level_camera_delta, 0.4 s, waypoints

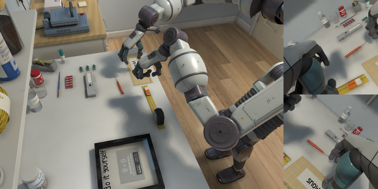R -48 795 1039, 2 100 0, -87 1 -49, 62, tips 21 17 153, 30 99 154, 6 99 154. L 34 760 839, 1 100 1, 96 -1 26, 27, tips 24 -25 133, 25 -91 136, 9 -54 93. Camera 906, 0 73 69, 100 -1 0

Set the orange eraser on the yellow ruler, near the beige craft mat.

done
